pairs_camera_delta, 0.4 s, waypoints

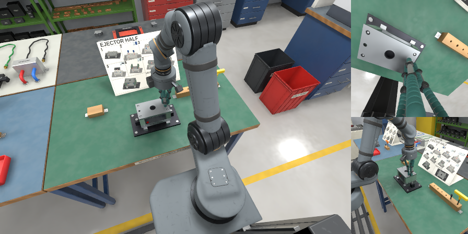R -49 -71 809, -1 56 83, 4 -83 56, 11. Base. Camera 748, 0 -57 -82

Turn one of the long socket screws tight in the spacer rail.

position x=+0 y=+0 z=+0 rotation rx=-0.2 ry=+28.6 rz=+41.9 grip=-11 | base forward=+0 left=+0 turn_left=+0.0
